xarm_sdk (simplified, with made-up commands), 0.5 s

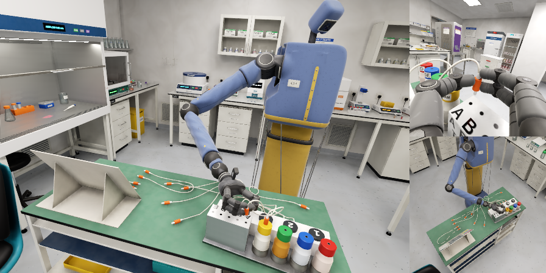R 924 -120 194, 76 65 0, 64 -76 11, 7, tips 0 -16 158, 15 12 160, -15 14 160. Base. Camera 1560 -61 718, -86 -32 -38, -37 92 6
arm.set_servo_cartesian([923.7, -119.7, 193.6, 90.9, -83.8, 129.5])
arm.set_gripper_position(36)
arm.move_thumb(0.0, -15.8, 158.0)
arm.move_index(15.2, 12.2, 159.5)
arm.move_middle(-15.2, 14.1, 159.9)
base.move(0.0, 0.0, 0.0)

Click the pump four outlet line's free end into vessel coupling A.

arm.set_servo_cartesian([923.6, -117.3, 192.9, 91.5, -83.8, 128.9])
arm.set_gripper_position(0)
arm.move_thumb(0.0, -1.4, 149.4)
arm.move_index(15.2, 1.0, 153.0)
arm.move_middle(-15.2, 0.8, 153.0)
